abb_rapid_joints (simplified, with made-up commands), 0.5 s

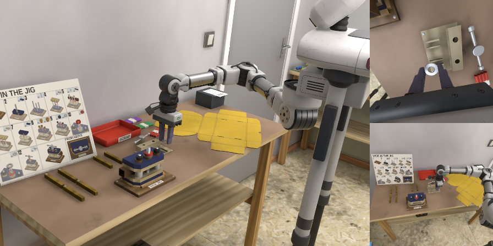R joints 42 97 -91 109 -84 87 -13, 703 104 883, 1 0 -100, 99 -17 0, 30. Torso joints 600. Base. Camera -56 1377 1547, 44 -82 -37, -86 -50 9
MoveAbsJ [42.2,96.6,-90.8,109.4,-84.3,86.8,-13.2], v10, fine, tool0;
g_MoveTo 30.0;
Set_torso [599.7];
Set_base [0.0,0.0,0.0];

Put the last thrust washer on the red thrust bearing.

MoveAbsJ [31.3,101.4,-84.9,107.2,-77.4,91.4,-3.5], v300, fine, tool0;
g_MoveTo 0.0;
